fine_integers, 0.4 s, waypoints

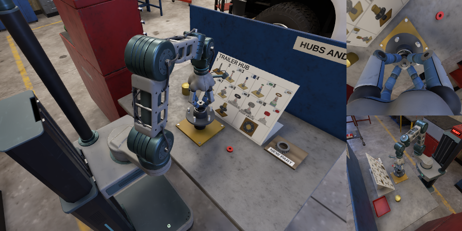R 428 -37 172, 0 0 -100, -99 -12 0, 27, tips 0 -23 156, 23 0 157, 0 23 157, -23 0 157. Base. Camera -17 -520 742, 37 61 -70, 81 -58 -8
42754,-3702,17228,23531,-20813,61,2705,0,-2269,15631,2330,0,15703,0,2336,15661,-2346,0,15657,0,0,0

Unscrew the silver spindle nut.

42758,-3607,17634,23395,-20958,53,3242,0,-2618,15633,2685,0,15732,0,2703,15686,-2708,0,15679,0,0,0
